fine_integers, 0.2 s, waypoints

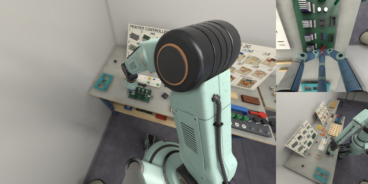R 334 359 47, -2 0 -100, -87 49 2, 2, tips 0 -10 146, 9 5 146, -6 3 146. Base. Camera 33 228 669, 44 13 -89, 28 -96 0
33360,35943,4701,15705,-27007,-233,178,0,-961,14632,861,481,14634,-631,348,14555,0,0,0

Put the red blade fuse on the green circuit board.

33360,35944,4401,15721,-27007,-234,0,100,132,14035,-422,-503,13753,330,-218,13905,-12,1,0
